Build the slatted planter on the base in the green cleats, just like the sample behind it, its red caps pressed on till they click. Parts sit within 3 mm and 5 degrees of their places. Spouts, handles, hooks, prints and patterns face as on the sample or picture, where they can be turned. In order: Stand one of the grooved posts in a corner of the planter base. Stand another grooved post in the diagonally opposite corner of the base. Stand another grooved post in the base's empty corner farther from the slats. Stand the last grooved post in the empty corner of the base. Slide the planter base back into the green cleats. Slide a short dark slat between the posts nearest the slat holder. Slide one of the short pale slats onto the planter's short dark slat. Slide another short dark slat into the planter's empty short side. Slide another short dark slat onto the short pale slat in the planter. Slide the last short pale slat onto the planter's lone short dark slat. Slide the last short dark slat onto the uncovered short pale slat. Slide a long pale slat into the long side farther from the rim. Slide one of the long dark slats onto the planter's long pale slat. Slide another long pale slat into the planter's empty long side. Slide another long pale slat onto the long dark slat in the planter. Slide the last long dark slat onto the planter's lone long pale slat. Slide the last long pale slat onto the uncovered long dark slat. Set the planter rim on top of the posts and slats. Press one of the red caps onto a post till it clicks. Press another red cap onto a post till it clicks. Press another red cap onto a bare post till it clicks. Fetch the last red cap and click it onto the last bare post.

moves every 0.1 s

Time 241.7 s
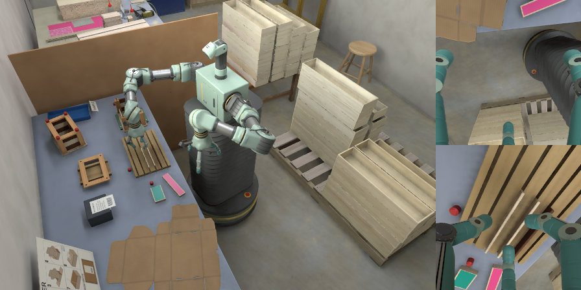C546 R393837571500600500591500541049t500468647i528516646m472517646e386770641 L485783501500600500425500566142t500582647i571459647m429459647e551748492

R514528480
R507525491
R502518498
R501513501
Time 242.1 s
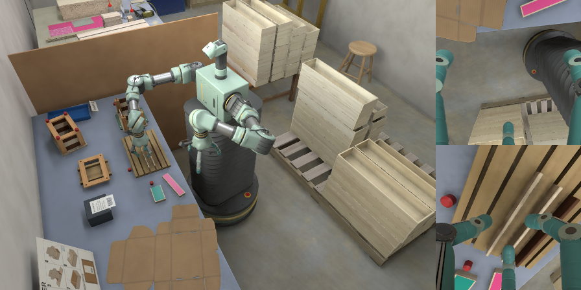C546 R397846565500600501591499542049t500468647i528516646m472517646e388776634 L485783501500600500425500566142t500582647i571459647m429459647e551748492

hold
hold
R500499501
hold
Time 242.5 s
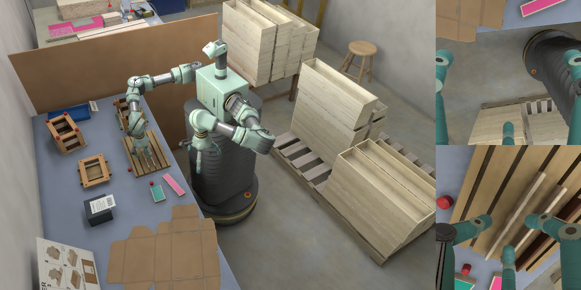C546 R397848565500600500591500542049t500468647i528516646m472517646e388777634 L485783501500600500425500566142t500582647i571459647m429459647e551748492

hold
hold
R500499502
R499499503
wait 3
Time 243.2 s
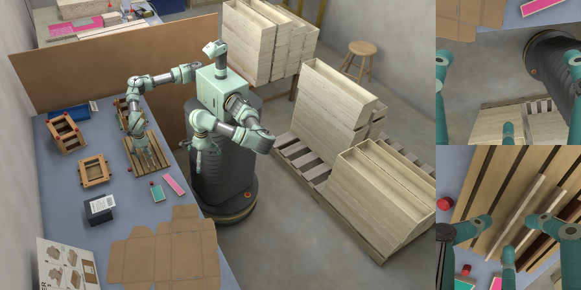C546 R396848566500600500591500542049t500468647i528516646m472517646e388777635 L485783501500600500425500566142t500582647i571459647m429459647e551748492

hold
R501504501
R501510501
R501515502
R500514502
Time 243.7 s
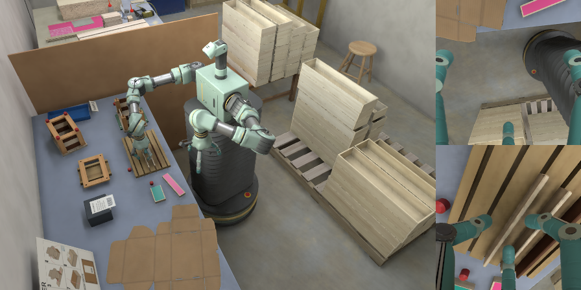C546 R397851566500600500591500542049t500468647i528516646m472517646e388779634 L485783501500600500425500566142t500582647i571459647m429459647e551748492

R500509502
hold
hold
hold
Rt500510500i492495500m508495500
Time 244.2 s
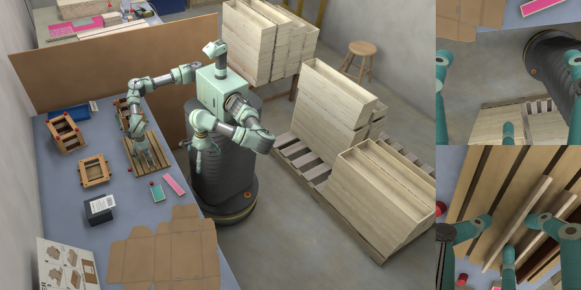C546 R396853566500600500591500542049t500468647i528516646m472517646e388781634 L485783501500600500425500566142t500582647i571459647m429459647e551748492

Rt500514502i489494501m510494501
Rt500514501i490494500m510494500
Rt500517498
Rt500516496
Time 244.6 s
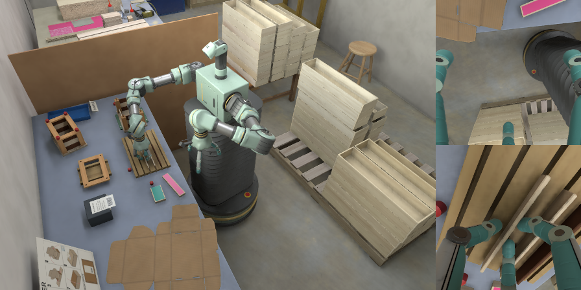C546 R396853566500600500591500542022t500484648i518510647m482511647e388780634 L485783501500600500425500566142t500582647i571459647m429459647e551748492

hold
Rt500507498i499499500m501499500
Rt500509497i498498500m501498500
Rt500511495i497496499m502496499
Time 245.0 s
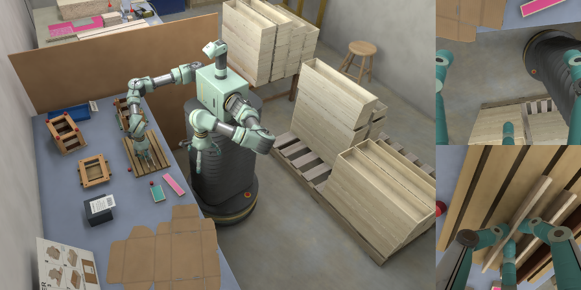C546 R397853566500600500591500542016t500494646i517512647m483512647e388780634 L485783501500600500425500566142t500582647i571459647m429459647e551748492

Rt500512494i497494498m502494499
Rt500511493i496491497m503491498
Ri496489496m504489497
Rt500509493i496487495m504487496
